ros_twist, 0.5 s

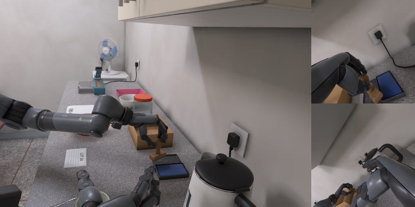R 589 -240 238, 19 98 -8, 98 -20 -4, 96, tips 17 -13 122, 29 106 124, 6 107 125, -18 107 121. L 776 103 107, 44 -9 -89, -90 -8 -43, 23, tips 17 -29 123, 25 -67 125, 6 -69 125, -14 -62 121. Camera 546 -562 484, 29 90 -32, 96 -28 6

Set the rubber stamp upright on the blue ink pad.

right_twist: {linear: {x: 0.000, y: 0.000, z: 0.000}, angular: {x: 0.00, y: 0.00, z: 0.00}}
right_gripper: {position: 0.096}
right_thumb: {thumb_x: 0.000, thumb_y: 0.000, thumb_z: 0.000}
right_index: {index_x: 0.000, index_y: 0.000, index_z: 0.000}
right_middle: {middle_x: 0.000, middle_y: 0.000, middle_z: 0.000}
right_ring: {ring_x: 0.000, ring_y: 0.000, ring_z: 0.000}
left_twist: {linear: {x: 0.054, y: -0.050, z: -0.009}, angular: {x: -0.01, y: 0.00, z: -0.73}}
left_gripper: {position: 0.008}
left_thumb: {thumb_x: 0.000, thumb_y: 0.000, thumb_z: 0.000}
left_index: {index_x: 0.000, index_y: 0.000, index_z: 0.000}
left_middle: {middle_x: 0.000, middle_y: 0.000, middle_z: 0.000}
left_ring: {ring_x: 0.000, ring_y: 0.000, ring_z: 0.000}
